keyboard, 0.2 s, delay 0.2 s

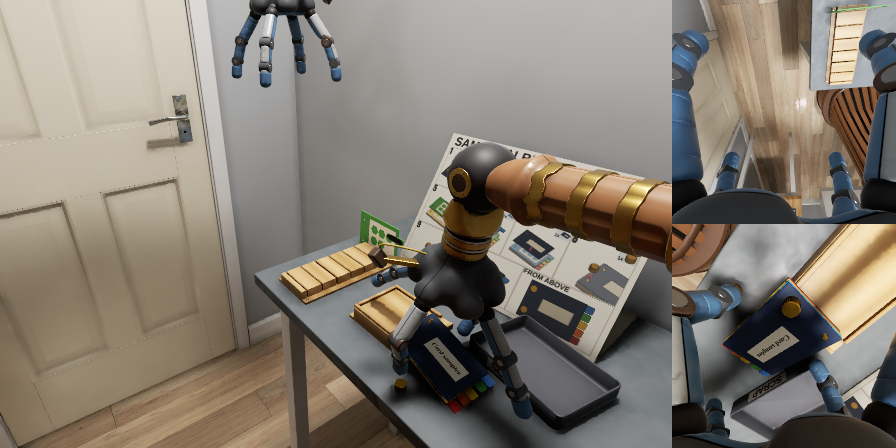R 154 449 490, -7 99 10, 82 -1 57, 117, tips 0 -74 179, 146 0 157, 0 63 179, -145 0 158. L -107 104 926, 0 100 0, 97 0 -23, 195, tips 0 110 179, 110 0 179, 0 -110 179, -110 0 179. Base. Camera 496, 0 45 89, 100 0 0

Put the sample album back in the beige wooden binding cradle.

R> f2 s1 x16 thumb 0 -3 -1 index 0 0 1 middle 0 -4 -1
